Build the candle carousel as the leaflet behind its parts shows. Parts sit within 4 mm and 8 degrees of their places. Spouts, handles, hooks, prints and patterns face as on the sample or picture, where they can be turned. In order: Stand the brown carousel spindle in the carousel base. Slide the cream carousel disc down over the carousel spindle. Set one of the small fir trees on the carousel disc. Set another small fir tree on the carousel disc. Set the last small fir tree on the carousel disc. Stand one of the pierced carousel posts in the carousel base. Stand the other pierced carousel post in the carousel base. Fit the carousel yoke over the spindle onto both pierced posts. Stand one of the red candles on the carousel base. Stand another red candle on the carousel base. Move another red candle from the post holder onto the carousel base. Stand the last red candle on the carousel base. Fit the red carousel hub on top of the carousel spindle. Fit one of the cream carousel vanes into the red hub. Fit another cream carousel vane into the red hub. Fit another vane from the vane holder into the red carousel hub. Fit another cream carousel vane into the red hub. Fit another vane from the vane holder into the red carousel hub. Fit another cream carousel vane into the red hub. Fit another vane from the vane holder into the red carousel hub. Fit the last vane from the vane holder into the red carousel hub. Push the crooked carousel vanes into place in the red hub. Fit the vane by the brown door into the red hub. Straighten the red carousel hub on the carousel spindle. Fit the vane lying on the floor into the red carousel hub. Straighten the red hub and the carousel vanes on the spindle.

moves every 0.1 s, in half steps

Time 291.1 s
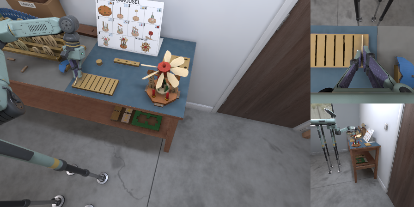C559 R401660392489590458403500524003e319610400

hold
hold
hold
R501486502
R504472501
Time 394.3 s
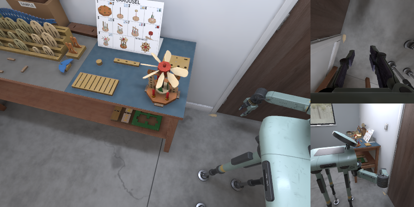C559 R681777395500600500519500402042e739681335

R499538498e500538500
R500536500e500536500
R500536500e500536500
R500534500e500536500
R500532500e500534500
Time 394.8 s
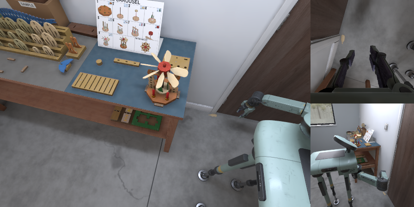C559 R681787395500600500519500402042e739691335

R500534500e500534500
R500534500e500534500
R500534500e500532500
R500534500e500534500
R500532500e500532500
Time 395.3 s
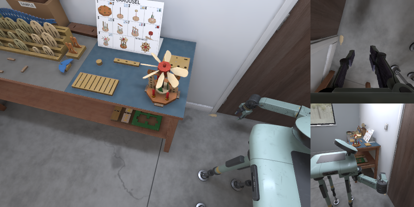C559 R681796395500600500519500402042e739700335

R500528500e499530498
R500524500e499528496
R500516500e499520496
R500508500
R500502500
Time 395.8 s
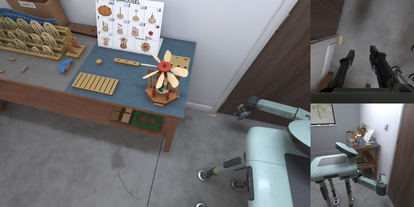C559 R681801395500600500519500402042e739705334

hold
hold
R497512505500500500471
R494524513500502500500
R486542523502506499500
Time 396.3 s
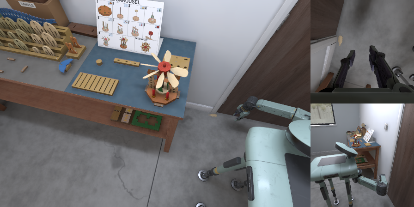C559 R680803396500600500518500402035e739707336

R479558532504510501500
R475574540504514501500
R472584545506518500500
R471590547506520500500
R470594550506520500500
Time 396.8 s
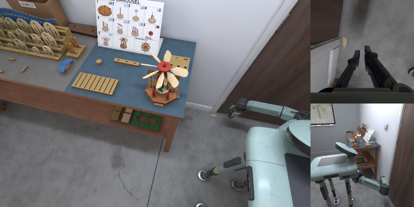C559 R674823406500600504505504400013e735722350

R470590550506520500500
R469590548508520499500
R470590550508520499500
R472590549508518498500
R477586545508516498500e464594518
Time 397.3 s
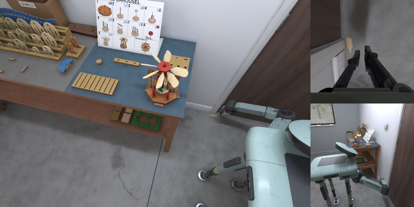C559 R666847419502600509488509401013e725741363

R482580542506516500500e466592507
R489574537e467570509
R496566533504504499500
R500562527
R504552524
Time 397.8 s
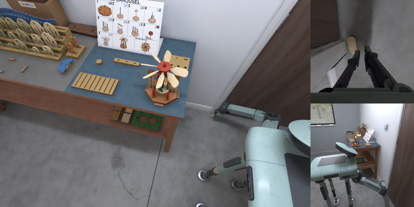C559 R663866428503599511480512403013e716759366

R504538518
R504526511
R502514508500500500500
hold
R501502502
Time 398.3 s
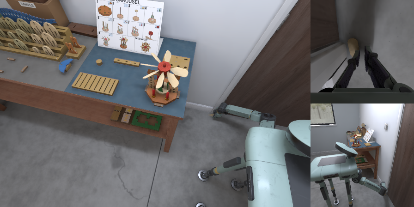C559 R664873431503599511480512403013e712763368

hold
R500500500
hold
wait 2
R501504504
R501510510
